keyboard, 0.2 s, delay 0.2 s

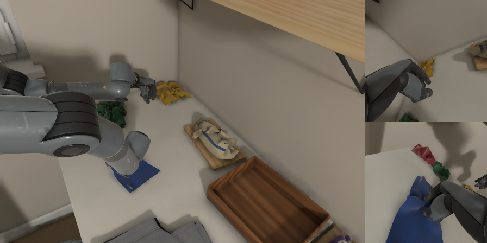R -190 724 622, -1 100 4, -48 -4 88, 0, tips 18 42 121, 24 57 124, 6 58 124, -13 55 121. L -125 615 889, 7 99 12, -49 14 -86, 10, tips 17 -33 124, 25 -60 125, 6 -60 125, -14 -61 121. Camera 740, 2 64 77, 100 -3 0

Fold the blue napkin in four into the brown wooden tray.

R> r20 thumb 0 1 0
